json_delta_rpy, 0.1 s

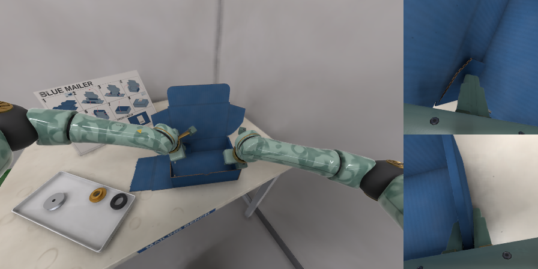R 526 -132 26, 42 5 -90, 13 -99 1, 9. L 573 82 58, 57 -16 -81, -81 -29 -51, 0. Base. Head 0 42. Camera 174 0 497, 74 0 -67, 0 -100 0

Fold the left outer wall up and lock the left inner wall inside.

{"right": {"grip": 0.04}, "left": {"position": {"x": -1.2, "y": 0.2, "z": 1.9}}}
